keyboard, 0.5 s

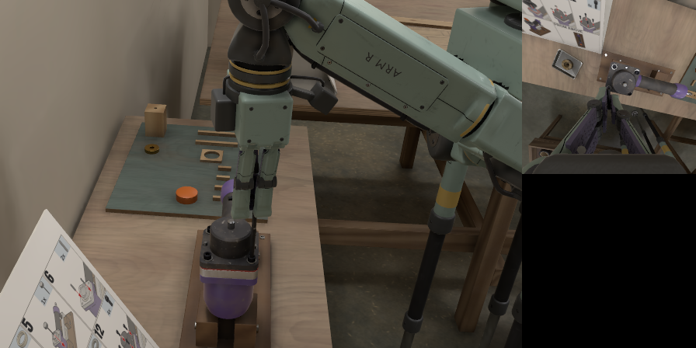R 14 406 604, -1 100 1, -23 -1 97, 4. Camera 666, 3 52 85, 100 -6 0

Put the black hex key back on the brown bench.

> d1 s1 q11 z18
